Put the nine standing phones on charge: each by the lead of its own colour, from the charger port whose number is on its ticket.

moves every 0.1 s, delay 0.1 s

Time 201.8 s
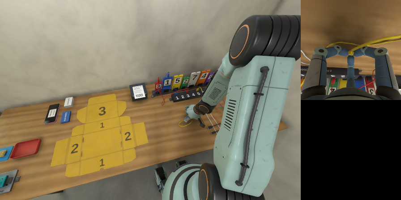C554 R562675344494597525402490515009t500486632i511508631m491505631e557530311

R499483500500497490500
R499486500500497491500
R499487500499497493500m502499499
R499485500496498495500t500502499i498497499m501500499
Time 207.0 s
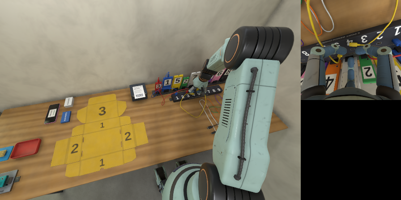C554 R578661388502599515423492563023t500480633i518510633m483510633e560539319

R496498501500534499500
R497498501501535500500
R498499501501536500500t500501499i499499499m501499499
R499500501500537500500t500503499i496498498m504498498
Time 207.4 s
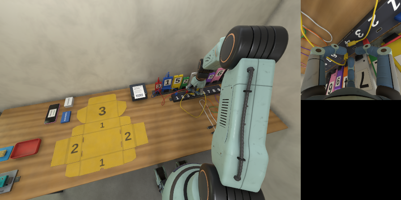C554 R577660388510599513464492593023t500480633i517510633m483510632e557539319

R499502500499539501500t500501500i499500500m500499500
R499502500499541500500t500502499i497499499m502498499
R499502501500541499500t500499501i500501501m499501501
R500502501501535498500i501501501m499501501
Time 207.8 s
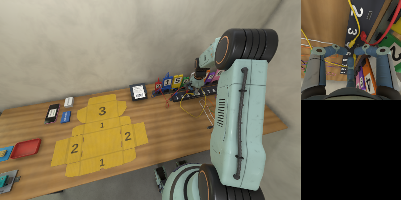C554 R577661388515599504522492597019t500482632i515509632m485508632e556542322

R500502500500528498500i501501501
R500501500500517499500
hold
hold
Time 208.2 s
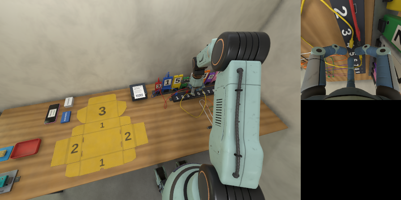C554 R577661388517599500547492588021t500481633i516509633m484509633e555544323

R499509500500505499500
R498518501500509497500
R498520501500508497500
R499517501500506498500
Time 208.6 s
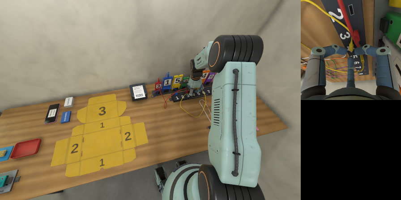C554 R576668388520598498556490582021t500481633i516509633m484509633e554548326

R500514500
R500511500t500505500i496498500m504498500
R501506500t500503498i497498498m503498498
R502503499t500504498i495497497m505497497
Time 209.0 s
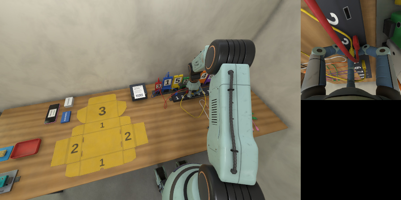C554 R577671389521598498557489581017t500484632i514508632m485509632e554551328

R502503499t500503498i496497497m505497497
R502502499t500502499m504498499
Ri497498499
Rt500502499i496498498m504498499
hold
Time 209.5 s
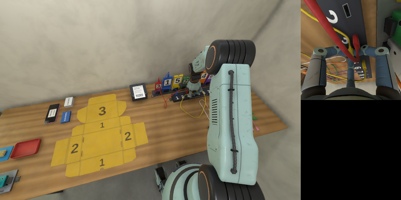C554 R577672389521598498557489581012t500486631i513507631m488507630e555551328

hold
R500493499
R500484499
R501475500t500502500i497498499
R500469501t500501500m501500500
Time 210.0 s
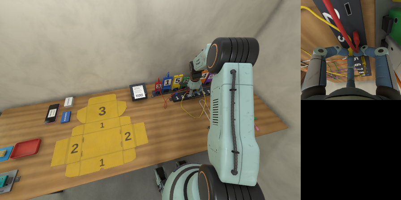C554 R577664388521598498557490581011t500486632i512507631m489506630e554547326

R499459501500497501500
R496451502501492503500
R492455503502484507500
R489466503504475509500
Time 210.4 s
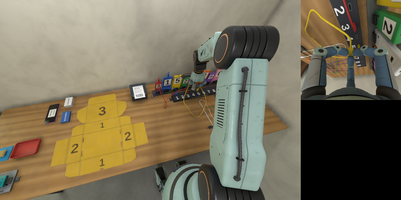C554 R575645389514599504543491590011t500486632i512507631m489506631e554537318

R487476504506470509500t500502499m502499499
R487481505507470508500i497498498
R486485505509469506500t500503499
R486487505510469504500t500503498m503499498
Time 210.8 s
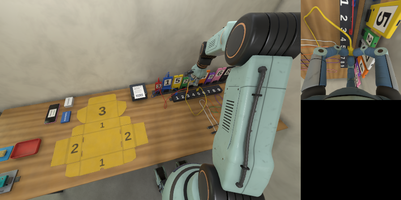C554 R569638391500599516505484598011t500486632i512507631m489506631e554529310

R486487504511470502500
R486488504512470500500m503498498
R486489505513471497500i497497498
R485488505514471495500t500502499
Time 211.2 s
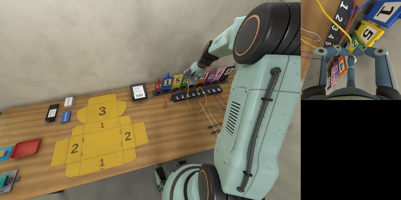C554 R563633394490594531463467587010t500486632i512508631m489506631e554524305

R485488504514472494500
R486489504514473492500
R485490505513474490500
R485490506513475488500
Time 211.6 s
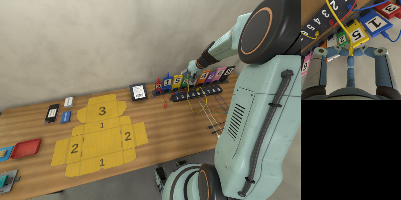C554 R556628396486588545429459557010t500486632i512507632m490506630e552521300

R485493507513476487500
R486498508512478487500
R487510512509482489500
R489522515506488492500
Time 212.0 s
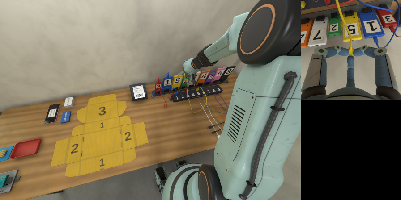C554 R549629401485582555408468522010t500486632i512507632m490506630e550521301

R493527516504494495500m501500500
R495525513t500501499i498498498
R498516508m500501500
hold
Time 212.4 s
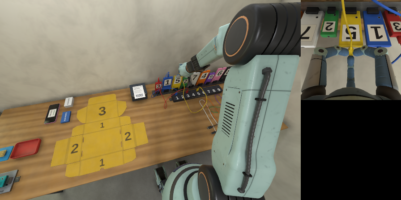C554 R548637406486581557406471519010t500486632i512507631m490506631e549527308

hold
Rm500499500
hold
hold
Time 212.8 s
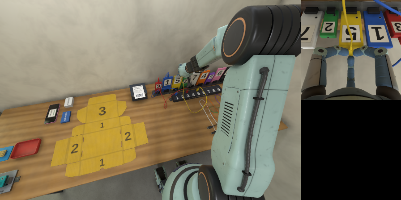C554 R548637406486581557406470519010t500486632i511507631m489506631e549527308

hold
hold
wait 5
R500500496498501496500
R501500491497502492500t500503499i498497499m501500500
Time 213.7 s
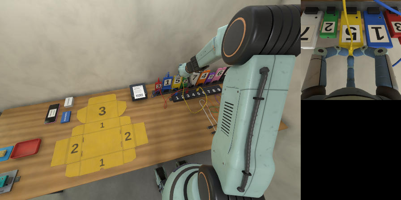C554 R548637406486581557406471519010t500486632i511507631m489505631e549527308

R502499489498502491500
R503498491500502491500
R503499491501502492500
R502499491502501494500
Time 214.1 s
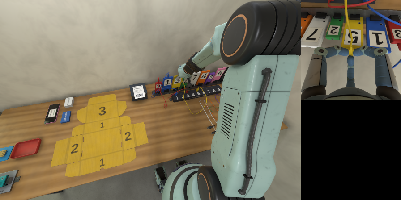C554 R549637401500583556404485522010t500486632i512507632m489506631e546524305

R504499490505501495500
R503499490506500498500
R502499490504500500500
R503499491501499503500
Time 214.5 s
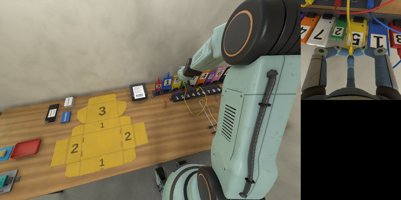C554 R550636398504579561403488522010t500486632i512507632m489506631e545522302

R505499491501499505500e505497494
R506499489501499507500e507493498
R504502489500500510500
R504514485496502511500
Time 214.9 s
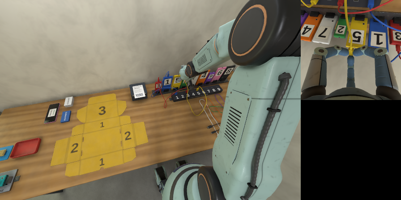C554 R552634395500578563404483522010t500486632i512507632m489506631e547520300

R507505485496506509500
R511503488495511507500
R515507493494521504500
R521510495494532501500
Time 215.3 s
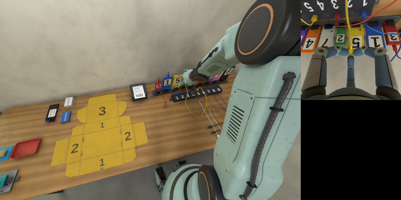C554 R555637389498582558411473536010t500486632i512507632m489506631e548520299

R525513495495540503500
R528514496495545505500t500503498i497496497m502499499
R530515498495548506500i498496498m501499499
R529515498494547505500i497496497m502499499
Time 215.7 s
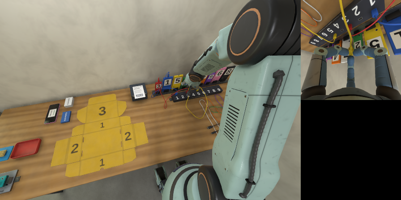C554 R569643387527587541458473587010t500486632i512507632m490506631e547524305

R527516499493546506500
R525518500494544507500i496496497
R520523502495535506500
R514528503496525505500
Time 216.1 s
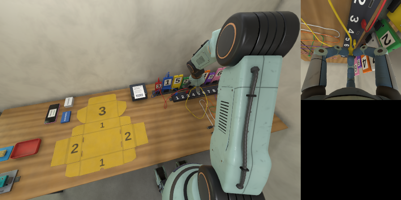C554 R580650386536592514515480597010t500486632i512507632m490506631e551535316

R507531504498514503500i497496497m501499499
R502532505500505501500i498497498
R499530505m500499500
R499527505
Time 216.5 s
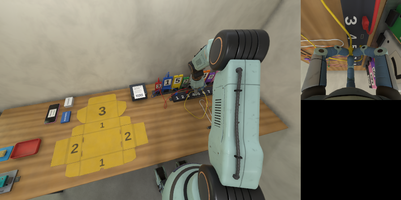C554 R582664388534594505533484593010t500486632i512507632m490505631e553546325

R499519503i496498498m502500499
R500512501i497498498
Rt500501499i498499499m500501500
R500501500t500498500i502500500m497502501
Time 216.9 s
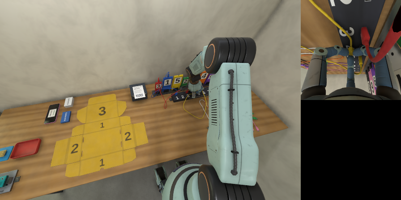C554 R582671389534594505533483593010t500486632i512507632m490506631e553550327

Rt500495501i504502501m494503502
Ri505502501
Rt500496501
Rt500497501i503501501
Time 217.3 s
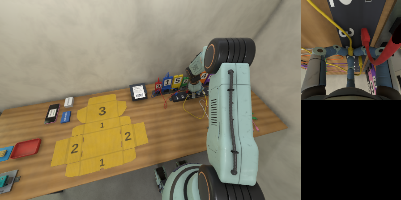C554 R582671389534594505533483593019t500482632i515509632m485509633e553550327

Rt500497501i503501501m499501500
Rm499501500
hold
Rm499501500
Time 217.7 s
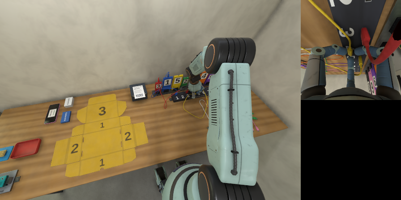C554 R582671389534594505533483593021t500481632i516510632m484509633e553549327

R500500500
R500499500500501502500i502500501
R499496500499501505500i502500501
R498493500498500509500t500501500i501500500
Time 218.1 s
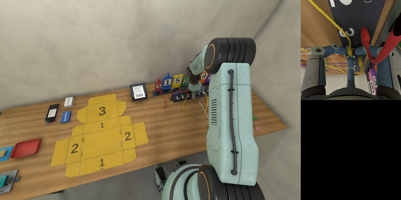C554 R582670389530595504534485593023t500480633i518510633m483510633e554549326

R498492500498500511500i499500500
R499492500499500510500m500499500
R499495500500500507500
hold
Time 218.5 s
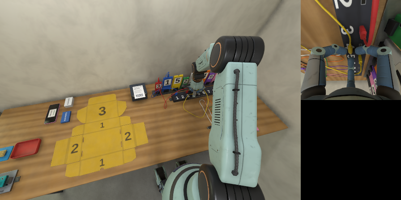C554 R580667389518598503535491593022t500481633i517510633m483510633e557547325

hold
hold
R499505499500499498500
R498509498500499496500
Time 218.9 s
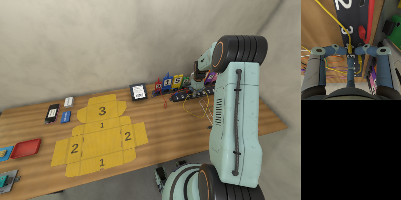C554 R580667389517598503536491593022t500481633i517510633m483509632e557547325

R498511498500500497500
R499510499t500505500i495497500m504498500
R501508499t500502499i497498498m502499500
R501506499500500500500t500503497i494497496m504497498
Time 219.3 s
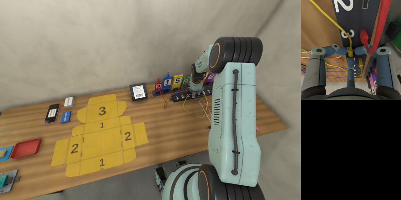C554 R580671389521598503535489593017t500484633i515508633m486508631e556549327

R502504499t500503498i495497497m504498499
Rm504498500
R501502500i496498498
Rt500502499i496498498
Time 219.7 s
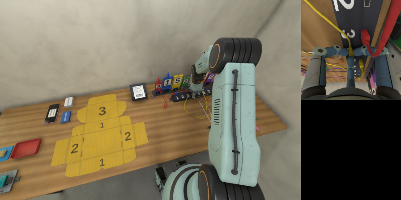C554 R581671389521598504535489593010t500485631i512507631m491505628e556549327

Rt500503499m501499502
Ri496497498
hold
Rt500503499i495497498m500500502
R501501499i495497497m500500502
R501494499t500504498
R501485500
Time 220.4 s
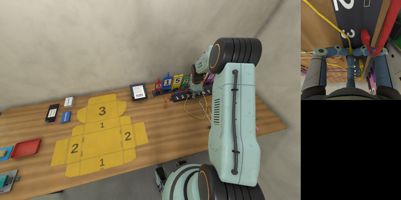C554 R581671388521598503535489593008t500486632i512507632m492504628e556549326

R500475500t500503499i496497498
R499467500t500502500i498497499m499501502
R498457501500497501500m498501502
R496450502501492503500t500501499
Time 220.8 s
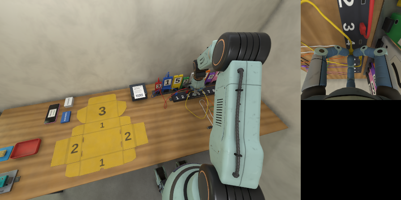C554 R580656388520598504533489594008t500487633i511508633m492505630e555540320

R491454503503483506500t500501499i499498499
R485464504505475508500
R483475505506472507500t500501499m498501501
R483482506508471506500
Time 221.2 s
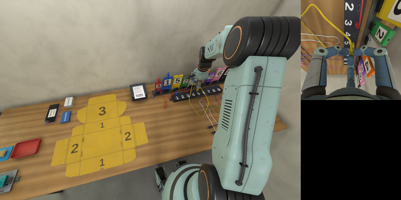C554 R575641390509599514507486599009t500486633i511508633m491505630e555530311

R482486506509470504500
R482486506510470502500i500499499
R482486506512471500500
R482487505513471498500
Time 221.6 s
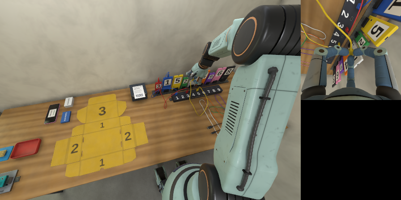C554 R567635393496596528466472590010t500486633i512508633m489506631e554525305

R482487505513472496500t500501500
R481487505513472494500
R481487505513473491500
R481488506514475490500t500500499m499501501
